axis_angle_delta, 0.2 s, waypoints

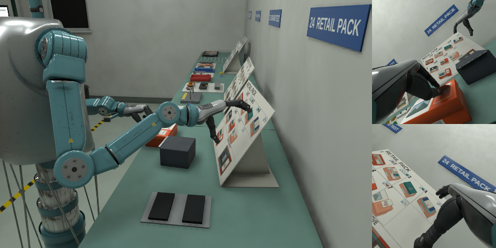R 465 -460 204, 66 -27 -70, 65 -26 72, 96, tips 15 -21 118, 21 115 119, 4 115 120. L 415 -43 86, 43 -51 -74, -60 45 -66, 0, tips 15 -35 125, 17 -52 126, 6 -44 67. Base. Camera -151 -1035 537, 56 74 -37, 80 -60 -1

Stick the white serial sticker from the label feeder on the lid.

right position: -0.1 0.0 0.1; thumb: 0.1 0.0 0.0; index: 0.0 0.0 0.0; middle: 0.0 0.0 0.0
left position: -3.6 1.5 0.4; rotation: -0.24 -0.85 -0.47 0.2; gripper: 1.4; thumb: 0.1 1.1 -0.1; index: -0.1 -1.1 0.0; middle: 0.0 0.0 0.6
base: 0.0 0.0 0.0
